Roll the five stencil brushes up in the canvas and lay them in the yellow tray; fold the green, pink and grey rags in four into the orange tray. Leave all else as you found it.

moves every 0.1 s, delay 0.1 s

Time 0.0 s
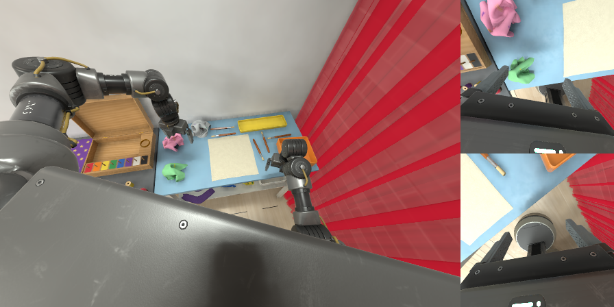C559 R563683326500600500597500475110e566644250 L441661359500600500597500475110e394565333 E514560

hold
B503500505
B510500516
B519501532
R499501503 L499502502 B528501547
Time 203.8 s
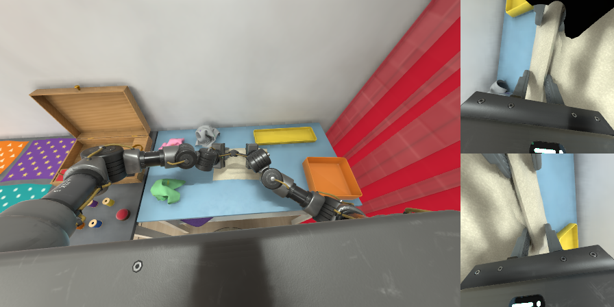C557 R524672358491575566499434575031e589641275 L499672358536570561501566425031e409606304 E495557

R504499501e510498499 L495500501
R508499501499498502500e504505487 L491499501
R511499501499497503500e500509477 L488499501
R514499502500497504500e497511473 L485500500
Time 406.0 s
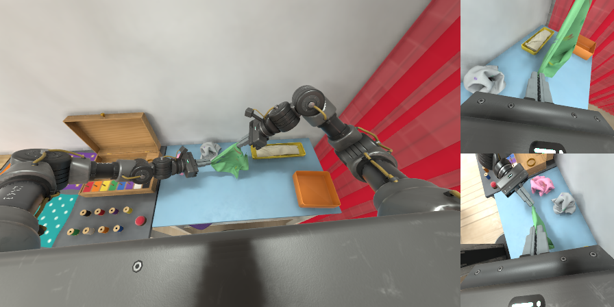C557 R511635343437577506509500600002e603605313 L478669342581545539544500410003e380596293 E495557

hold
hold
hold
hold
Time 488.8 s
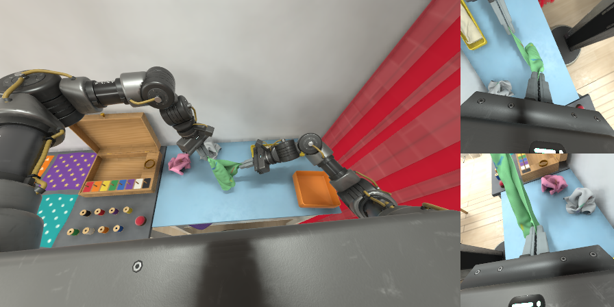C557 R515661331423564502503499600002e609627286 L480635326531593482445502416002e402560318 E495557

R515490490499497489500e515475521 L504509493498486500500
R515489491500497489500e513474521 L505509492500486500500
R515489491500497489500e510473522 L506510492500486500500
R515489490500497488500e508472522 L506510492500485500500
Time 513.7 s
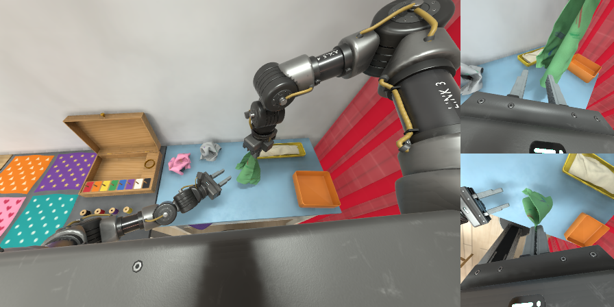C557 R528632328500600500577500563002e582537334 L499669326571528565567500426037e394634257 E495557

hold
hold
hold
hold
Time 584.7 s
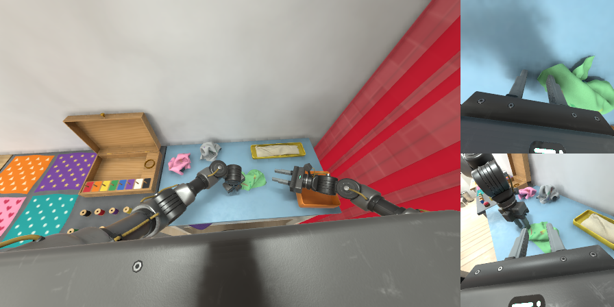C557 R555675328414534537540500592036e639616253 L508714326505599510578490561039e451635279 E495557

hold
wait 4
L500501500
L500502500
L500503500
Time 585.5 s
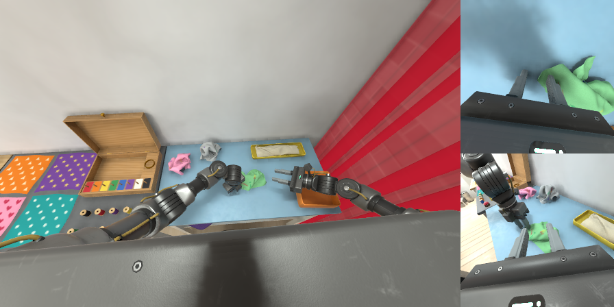C557 R555675328414534537540500592036e639616253 L508714326505599510578490561039e450635279 E495557

L501503501500500500495
L502502501
L503502502501500500488
L505501504
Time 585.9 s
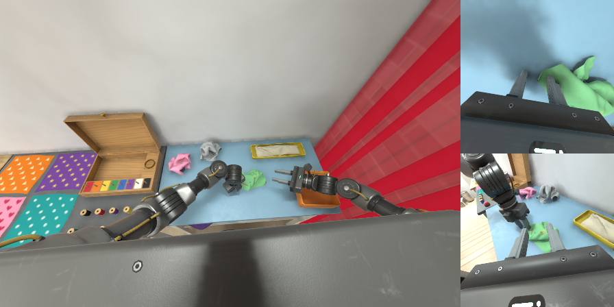C557 R555675328414534537540500592036e639616254 L508714326504599509578491561036e451635280 E495557

L504501504501500499493
L504501504
L503500503500499499493
L503501503
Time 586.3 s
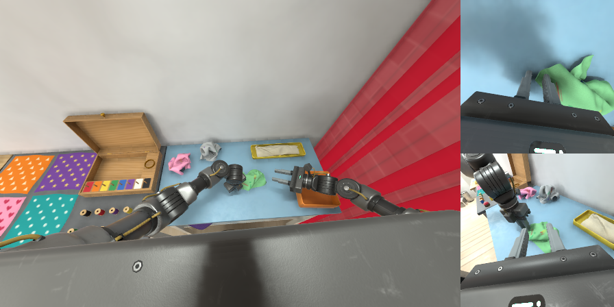C557 R555675328414534537540500592036e639616253 L510714327504599510579490561022e452634280 E495557

L504501504501500500484
L505500504
L506501504
hold
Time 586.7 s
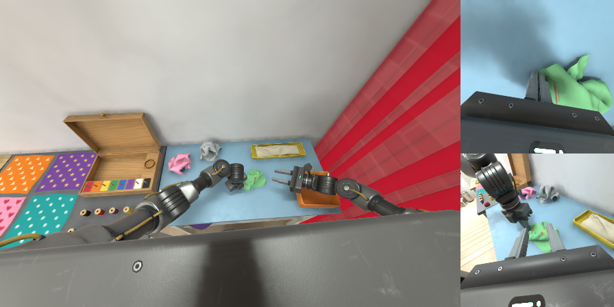C557 R555675328414534537540500592036e639616253 L512714328504599511578490561002e454633281 E495557

hold
hold
hold
Le500495507
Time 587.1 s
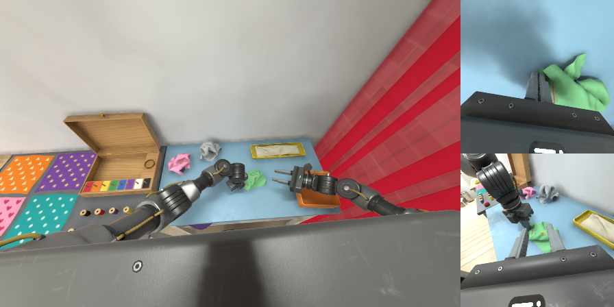C557 R555675328414534537540500592036e639616253 L513714329505599511578490561002e455632282 E495557

Le500492511
hold
L500500500
L500498500
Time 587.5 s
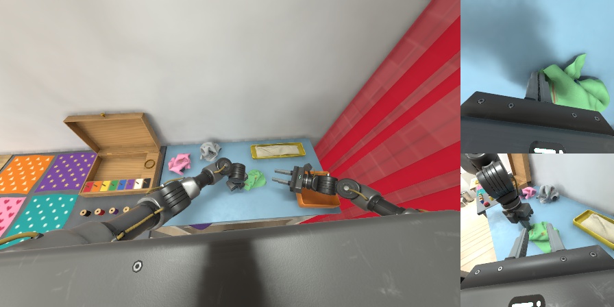C557 R555675328414534537540500592036e639616253 L512714329504599511578490561002e455630284 E495557

L500495500501501500500
L501491501502502500500
L501487501502503499500
L500483502502504499500
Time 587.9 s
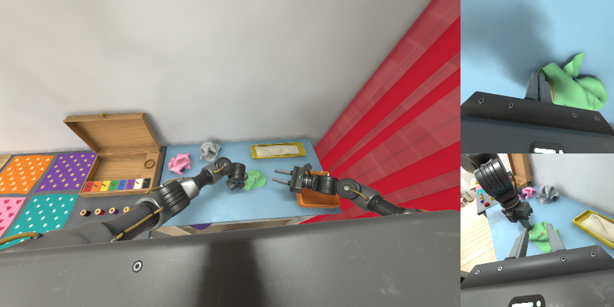C557 R555675328414534537540500592036e639616253 L513712329505599512579489560002e454631284 E495557

L499480502503506499500
L499478502503507499500
L498477502503508499500
L497476503502509499500
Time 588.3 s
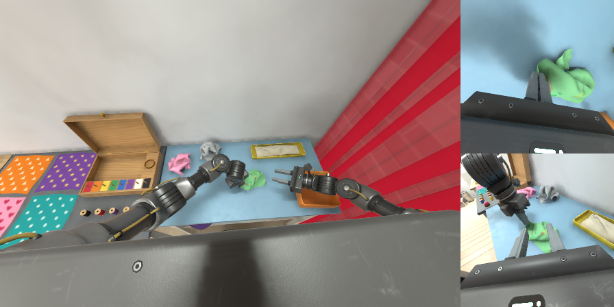C557 R555675328414534537540500592036e639616253 L512704330507598516583485553002e450632284 E495557

L496475503502509499500
L496476503502509498500
L495477502502510498500
L494476503502510498500e498496507
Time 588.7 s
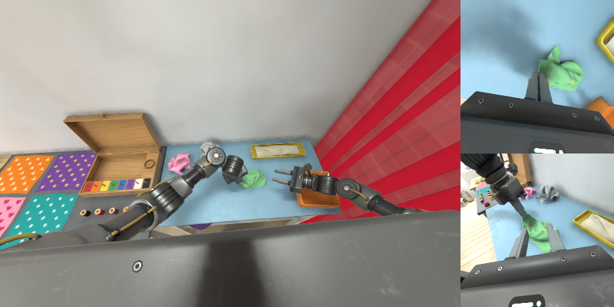C557 R555675328414534537540500592036e639616253 L511694331512598518589481541002e448632283 E495557

L496475503502510498500e490485523
L497475504502509498500e478469541
R500500500 L494477503501509499500e473463544
L492478502500510499500e476467535
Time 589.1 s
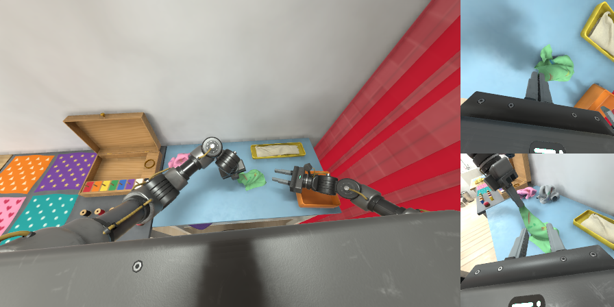C557 R555675328414534537540500592036e639616253 L510683332518596520593477527002e443627292 E495557

L492477501500510499500e480471527
L492477500500510499500e481472523
L491478500500510499500e482473520
L489478501500511500500e482474518
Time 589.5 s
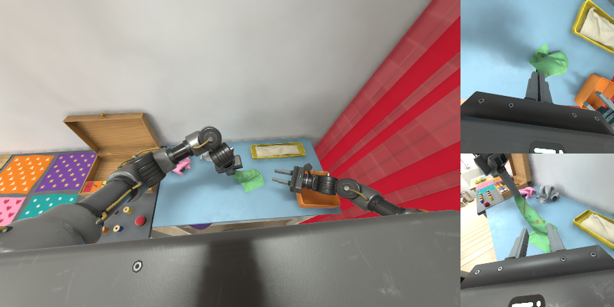C557 R555675328414534537540500592036e639616253 L506674333522596519596476513002e434614304 E495557

L488479501500511501500e484474517
L487479500501511501500e484473515
R499500500 L487479499500510501500e484474513
R496500499501499500500 L486479500500510501500e484474512
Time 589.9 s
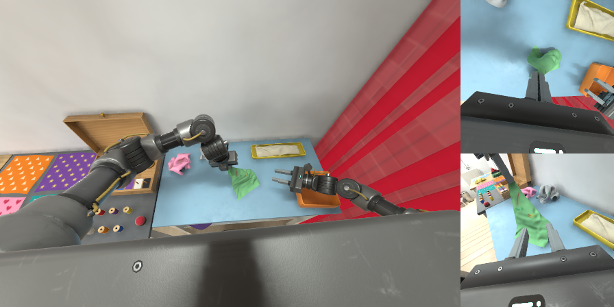C557 R555675328414534537540500592036e639616253 L502664333524596516597476498002e427603311 E495557

R493500499501499501500 L487480500500511501500e485472512
R490499499500498502500 L487480500501511501500e485471511
R486500499500498502500 L487479500501511501500e485471509
R483500498501497502500 L486479500500511501500e485469508
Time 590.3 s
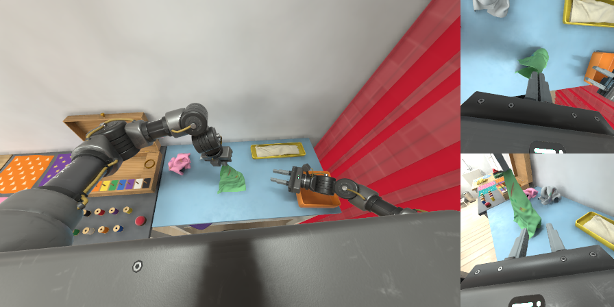C557 R552675328413533536538500592036e638617254 L496656333525596514596478483002e420591316 E495557

R480499497501497502500 L486480499500510501500e486468507
R479499497501497502500 L486479499500510501500e486468506
R478499497501497501500 L486479500500511501500e486467505
R478499497500497501500 L486479500501511501500e488466504
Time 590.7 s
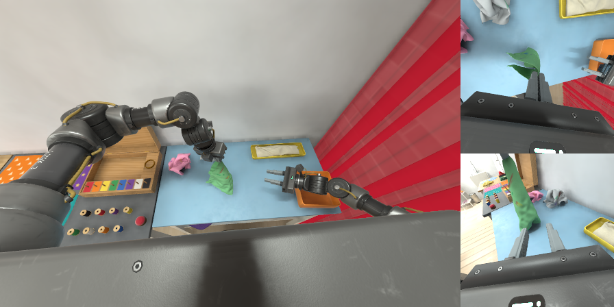C557 R544675327410530533534500594036e634621256 L490647332525596511592479468002e414579319 E495557

R478498497500497501500 L486479499501511502500e487468502
R478498497500498501500 L486479499500511501500e490468501
R478499497500498501500 L487480500500510501500e490468500
R480500497501497501500 L488483500500509501500e492469500
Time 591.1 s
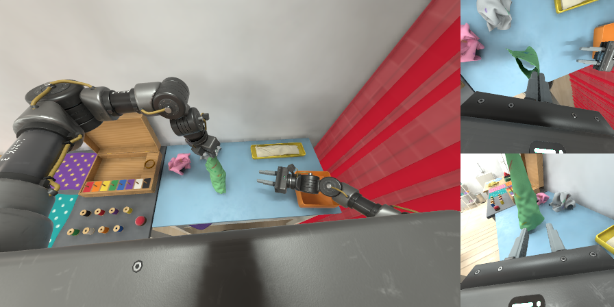C557 R535674326409528529531500595036e630624258 L484638332525597508586482453002e408564320 E495557

R482499497501497501500 L490485500500508501500e493470497
R486499498 L492488500500506501500e495479498
R489499499500499501500 L495491500500504500500e496487498
R492500499 L497495499500503500500e496494499
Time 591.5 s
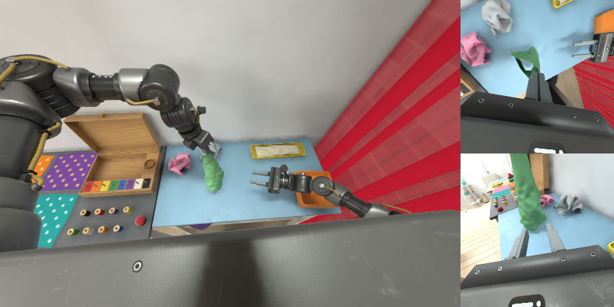C557 R527674325407527527527500596036e626627260 L480631332524597505581483444002e405553319 E495557

L498497500
hold
R500499500
hold
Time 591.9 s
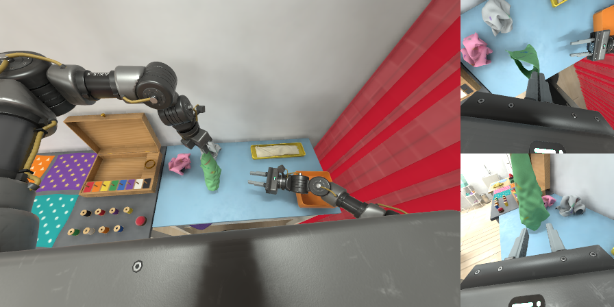C557 R525675324407526526527500596036e625628260 L479631332524597505579483442002e404552319 E495557

hold
hold
hold
hold
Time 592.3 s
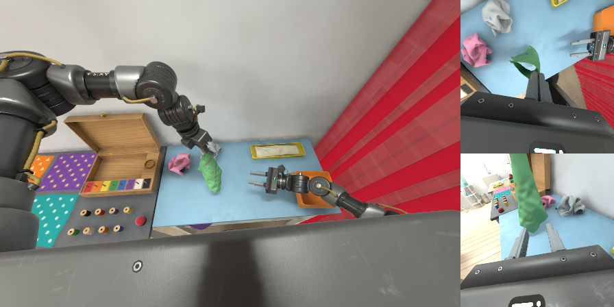C557 R525674324407526526527500596036e624628260 L479631332524597505579483442002e404552319 E495557

hold
hold
hold
hold
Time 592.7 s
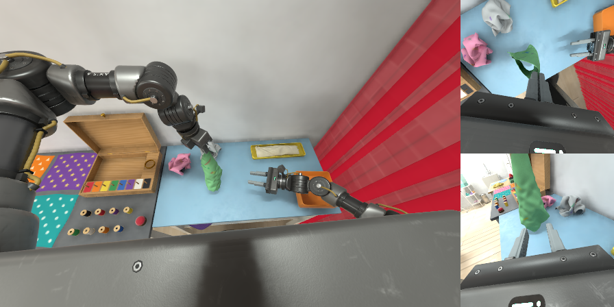C557 R525674324407526526527500596036e624628260 L479631332524597505579483442002e404552319 E495557

hold
hold
hold
hold
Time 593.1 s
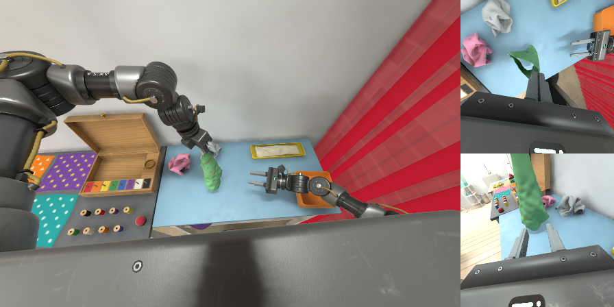C557 R525674324407526526527500596036e625628260 L479631332524597505579483442002e404552319 E495557

hold
hold
hold
hold
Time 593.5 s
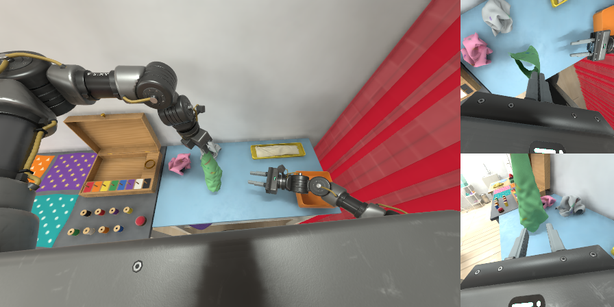C557 R525674324407526526527500596036e624628260 L479631332524597505579483442002e404552319 E495557

hold
hold
hold
hold
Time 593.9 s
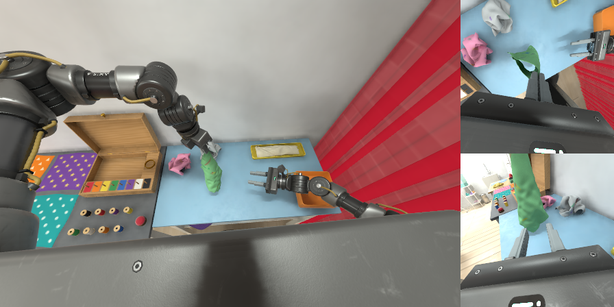C557 R525674324407526526527500596036e624628260 L479631332524597505579483442002e404552319 E495557

hold
hold
hold
hold
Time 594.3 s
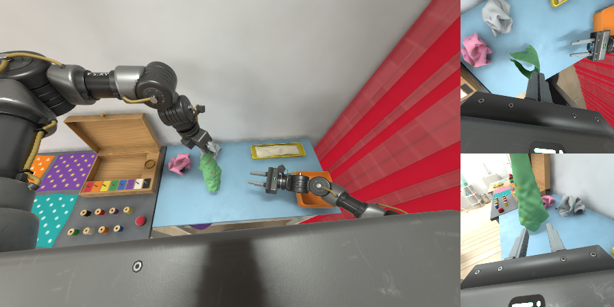C557 R525674324407526526527500596036e624628260 L479631332524597505579483442002e404552319 E495557

hold
hold
hold
hold
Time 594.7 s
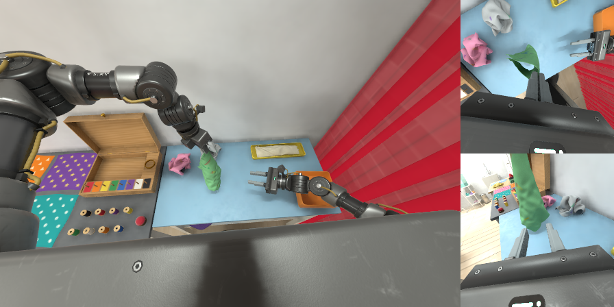C557 R525674324407526526527500596036e624628260 L479631332524597505579483442002e404552319 E495557

hold
hold
hold
hold
